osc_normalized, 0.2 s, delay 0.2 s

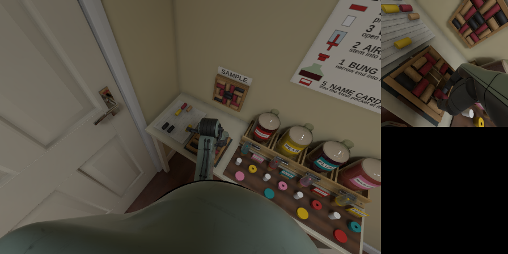R 506 55 47, -27 -11 -96, 95 -21 -24, 7, tips 20 37 149, 21 75 150, 8 53 81, -14 50 72. Base. Head 21 55. Camera 97 26 802, 54 21 -82, 36 -93 0

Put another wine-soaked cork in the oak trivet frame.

[-0.006, -0.002, -0.010, 0.000, 0.000, 0.000, 0.88, -0.003, -0.028, 0.006, -0.001, 0.020, 0.004, 0.000, 0.000, 0.000, 0.000, 0.000, 0.000, 0.000, 0.000, 0.000, 0.000, 0.000]
